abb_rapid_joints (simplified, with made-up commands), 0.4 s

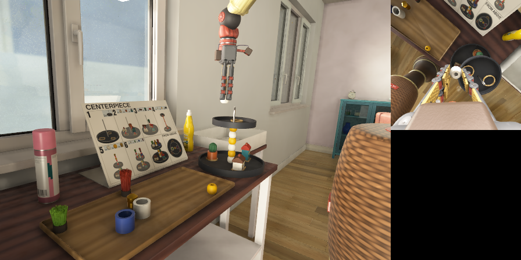R joints 23 22 22 83 1 54 -61, 608 -241 327, -1 1 -100, 60 -80 -1, 31. Torso joints 328. Base. Camera 198 611 361, 53 -83 -19, -84 -54 4
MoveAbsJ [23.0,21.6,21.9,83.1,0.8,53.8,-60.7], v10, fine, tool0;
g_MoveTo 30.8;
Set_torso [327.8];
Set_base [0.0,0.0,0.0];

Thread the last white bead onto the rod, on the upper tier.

MoveAbsJ [29.6,28.4,17.4,73.0,0.3,61.4,-66.9], v300, fine, tool0;
g_MoveTo 29.0;
